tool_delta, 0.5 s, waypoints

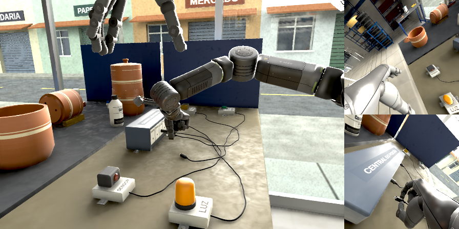R 0 322 849, 4 99 11, 31 -11 95, 0, tips 17 35 105, 21 56 107, 7 45 63, -10 42 57, -22 42 51. L -46 -6 388, 0 100 0, 98 0 -22, 96, tips 15 12 123, 21 -106 124, 4 -106 125, -13 -107 122, -28 -104 102. Base. Camera 351, -1 26 96, 100 3 0

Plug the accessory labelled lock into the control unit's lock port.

R521499502500501509500t504521487i502481486m500500501r500501500l500501499 L500499501500500500500 B500500500
